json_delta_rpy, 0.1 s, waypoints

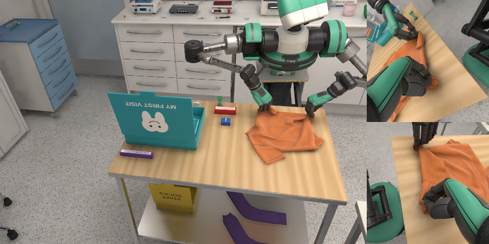R 342 -153 842, -41 6 -91, 68 68 -26, 0, tips 17 54 118, 23 60 126, 4 54 125, -12 50 122, -27 52 110. L 402 73 835, 0 0 -100, 15 99 0, 0, tips 20 -55 118, 21 -65 127, 4 -47 121, -12 -50 122, -28 -52 109. Base. Camera 1619 -419 1739, -78 -9 -62, -7 100 -6

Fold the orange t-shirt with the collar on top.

{"right": {"position": {"x": 0.0, "y": -0.4, "z": 2.1}, "rotation": {"roll": -0.4, "pitch": 0.1, "yaw": -0.4}, "thumb": {"thumb_x": -2.2, "thumb_y": -16.2, "thumb_z": 5.7}, "index": {"index_x": -2.3, "index_y": -2.4, "index_z": -1.3}, "middle": {"middle_x": 0.2, "middle_y": 3.6, "middle_z": 0.6}, "ring": {"ring_x": 0.0, "ring_y": 8.1, "ring_z": 0.0}, "little": {"little_x": -0.1, "little_y": 6.2, "little_z": 0.0}}, "left": {"position": {"x": 0.3, "y": -0.1, "z": 0.6}, "thumb": {"thumb_x": 1.2, "thumb_y": -23.1, "thumb_z": -16.0}, "index": {"index_x": -1.0, "index_y": 32.8, "index_z": -14.1}, "middle": {"middle_x": 0.8, "middle_y": 1.0, "middle_z": -1.4}, "ring": {"ring_x": 0.0, "ring_y": 0.1, "ring_z": 0.0}, "little": {"little_x": 0.1, "little_y": -0.9, "little_z": 0.0}}, "base": {"forward": -0.3, "left": -0.3, "turn_left": 0.0}}
